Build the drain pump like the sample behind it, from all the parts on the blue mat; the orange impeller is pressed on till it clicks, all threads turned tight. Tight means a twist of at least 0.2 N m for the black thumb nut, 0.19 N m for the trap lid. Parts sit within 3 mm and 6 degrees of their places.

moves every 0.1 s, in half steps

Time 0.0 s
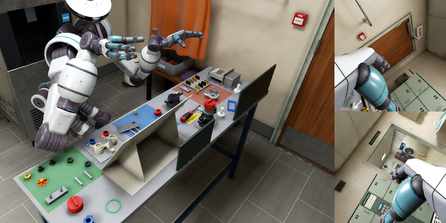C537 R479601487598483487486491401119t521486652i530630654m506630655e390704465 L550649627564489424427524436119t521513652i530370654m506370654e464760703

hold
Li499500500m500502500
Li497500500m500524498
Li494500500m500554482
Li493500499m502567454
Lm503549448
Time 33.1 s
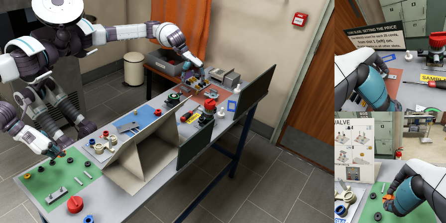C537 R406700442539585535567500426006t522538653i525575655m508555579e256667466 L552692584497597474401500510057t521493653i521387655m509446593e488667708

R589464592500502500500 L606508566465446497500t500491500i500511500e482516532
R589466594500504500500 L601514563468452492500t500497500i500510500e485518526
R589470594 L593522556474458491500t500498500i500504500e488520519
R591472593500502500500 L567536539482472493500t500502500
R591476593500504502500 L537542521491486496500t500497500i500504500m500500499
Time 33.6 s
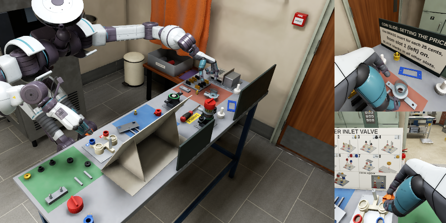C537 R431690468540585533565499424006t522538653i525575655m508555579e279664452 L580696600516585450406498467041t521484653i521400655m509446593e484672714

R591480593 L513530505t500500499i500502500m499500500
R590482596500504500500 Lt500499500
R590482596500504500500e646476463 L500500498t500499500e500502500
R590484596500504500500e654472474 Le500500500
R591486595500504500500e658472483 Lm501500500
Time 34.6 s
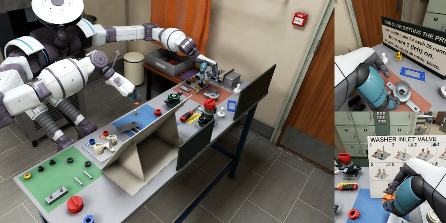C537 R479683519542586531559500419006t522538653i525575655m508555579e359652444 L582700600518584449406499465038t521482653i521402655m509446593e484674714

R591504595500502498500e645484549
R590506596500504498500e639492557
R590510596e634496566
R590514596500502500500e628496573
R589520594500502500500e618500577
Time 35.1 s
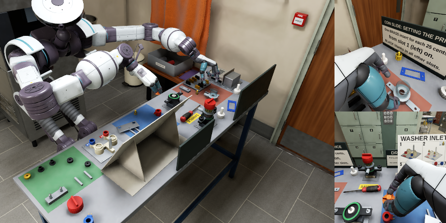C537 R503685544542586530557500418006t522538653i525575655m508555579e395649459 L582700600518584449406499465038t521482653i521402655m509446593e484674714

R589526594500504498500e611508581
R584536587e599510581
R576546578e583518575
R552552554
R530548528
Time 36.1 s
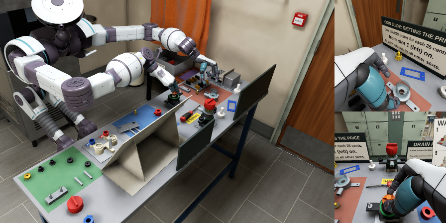C537 R525699567544585529556499417006t522538653i525575655m508555579e420656480 L581700600518584449406499465038t521482653i521402655m509446593e484674714

R500500500500502500500
Rt501514496i502486495m500500501
R498500502t502521493i503478492
R498504502498500500500t502524493i503476491
R498510502m500501500
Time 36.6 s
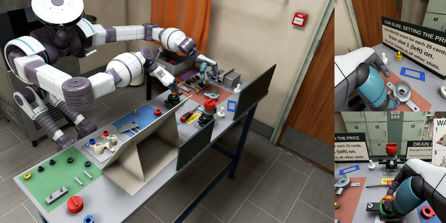C537 R525699567544585528555499417001t521541652i524571654m508555579e421656481 L582700600518584449406499465038t521482653i521402655m509446593e484674714

R500512500t503521493
R500514498t503514496i503486495m500501499
R500514498t502507498i501492498
R500522500498500500500t502508498i502491497e502506502
R500530502496500499500t501511497i502488496e502504502
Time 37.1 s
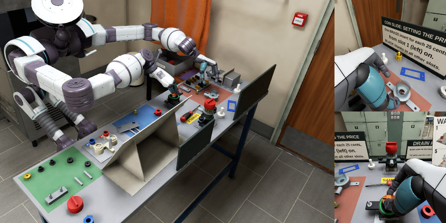C537 R525701567544585527555498417002t523541652i525572655m508556579e421657481 L581699600518584449406499465038t521482653i521402655m509446593e484674714

R500536502493500497500t500513496i502485495
R505544503491500498500t500516495i502483494
R507554505491500498500t500518494i502481493
R509560506489500498500t500520493i503479491
R511568506487500499500
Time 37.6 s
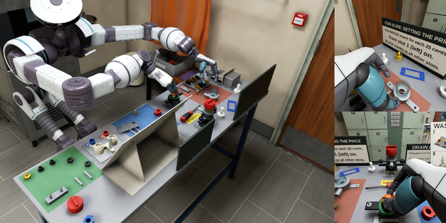C537 R524701568549584523555490417001t524542652i525572655m508556579e422657481 L580699600518584449406499465038t521482653i521402655m509446593e484674714

R511572506487500499500
R513576505490502500500
R517576503497502507500e513524512
R520574498510500516500e505526503
R522574495519500521500e499534496
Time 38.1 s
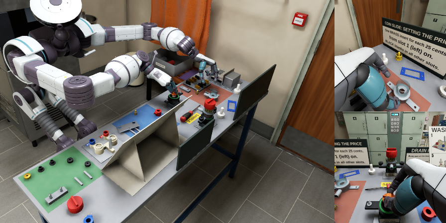C537 R524701568552583520554486417000t526546650i525575655m508556579e422656482 L580698601519584449406500465038t521482653i521402655m509446593e484674714

R522574495521500522500
hold
R515574505495500505500
R514572507487500499500
R514572507
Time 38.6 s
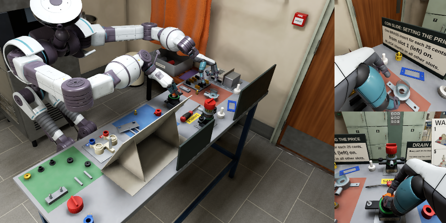C537 R524701568548584525555493417000t528546650i525575655m508556579e421657481 L580698600519584449406500465038t521482653i521402655m509446593e484674714

hold
hold
R515560503t496511497i503479493
R515548503t495508499i502482495
R513534503500502508500t495506499i502485496e508504509
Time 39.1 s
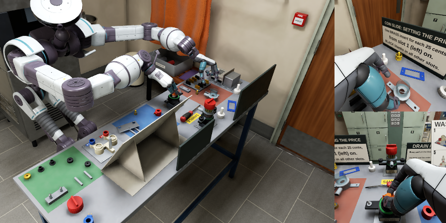C537 R524701568549584524555492417000t528546650i525575655m508556579e421657481 L580699600518584449406499465038t521482653i521402655m509446593e484674714

R511522502502502508500t495504499i502487496e506496507
R506510501504500507500t494504499i501488496
R502498498503500505500t495504499i501489497
R499486496505500505500i501491498
R500480498t498505499i501492498
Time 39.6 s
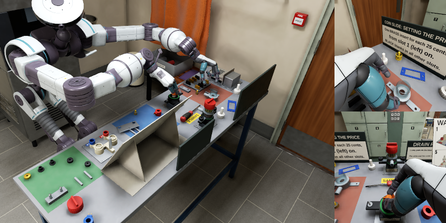C537 R525700568544586527555498417002t523542652i524573655m508556578e421656481 L582700600518584449406499465038t521482653i521402655m509446593e484674714

R500482498502500502500t500505499i501493498
Rt501505499
Ri501494498
R500502500
hold
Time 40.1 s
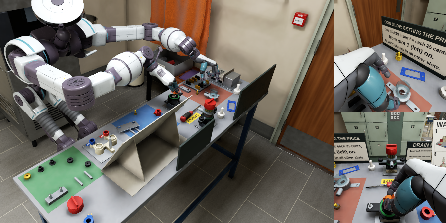C537 R525698567544586528555499417003t524541652i524572655m508556579e421655481 L582700600518584449406499465038t521482653i521402655m509446593e484674714

hold
R498504500503500493500t502512497i502489497m500499501
R498506498503500487500t503520493i503482493m500499502
R496508499505500485500t503521492i504480492m500500501e486514482
R496508501505498485500t503521493i504478492
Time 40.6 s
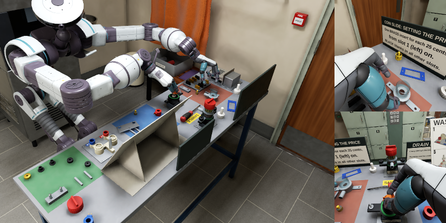C537 R525698567551581530555496417000t525543652i525573655m508555580e419657479 L582700600518584449406499465038t521482653i521402655m509446593e484674714

R498510500504500489500m500501499
R498512500
R500512500i502478491
R502512500
R500512500
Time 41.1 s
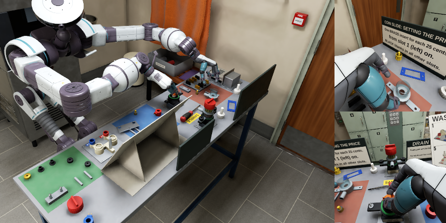C537 R525701568554579531555495417001t525543652i525572655m508556579e418660477 L582700600518584449406499465038t521482653i521402655m509446593e484674714

R500512500
R500514500
hold
hold
R498510502
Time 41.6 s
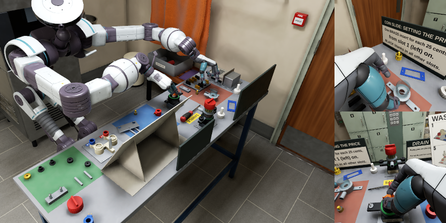C537 R524701567554578531555495417001t526543652i525572655m508556579e418661477 L581700600518584449406499465038t521482653i521402655m509446593e484674714

R497510505
R497510505
R497510505
R499510506
R505502505t503521493i503478492
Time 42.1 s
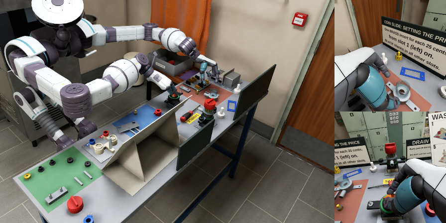C537 R524702568554579531555495416000t525544652i525573655m508556579e418661477 L582700600518584449406499465038t521482653i521402655m509446593e484674714

R505500503
R506500499
R505500497e497494496
R503500495
R501500496
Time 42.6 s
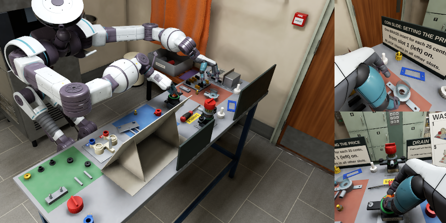C537 R524702568553579531555496417001t526543653i524572655m508556579e418661477 L581700600518584449406499465038t521482653i521402655m509446593e484674714

R499500496
R498500498
R496502501
R498504502
R503504504
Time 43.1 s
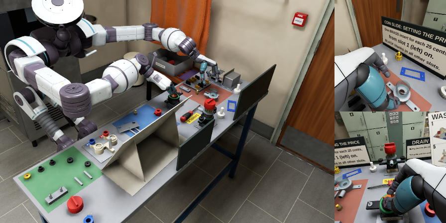C537 R524702567553579531555496416000t526543653i524572655m508556579e418661477 L582700600518584449406499465038t521482653i521402655m509446593e484674714

hold
R502502502
Rt504521492i504479492
hold
hold
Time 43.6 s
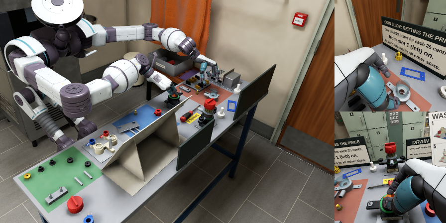C537 R524703568553579531555495417000t527544652i525573655m508556579e418661477 L581700600518584449406499465038t521482653i521402655m509446593e484674714

R500502500502500502500
R500506500
R502512502500500500500
R503520504495500497500
R505528505493500495500e511504512
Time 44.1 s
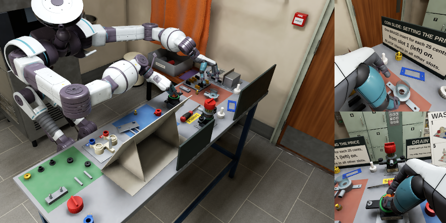C537 R524704568555578530555494417000t528544652i525573655m508556579e418662477 L581699600518584449406499465038t521482653i521402655m509446593e484674714

R508534507491500496500
R510536508489500496500t496519493i503476490
R512542508489500496500
R512544508489500498500
R512546508492500500500
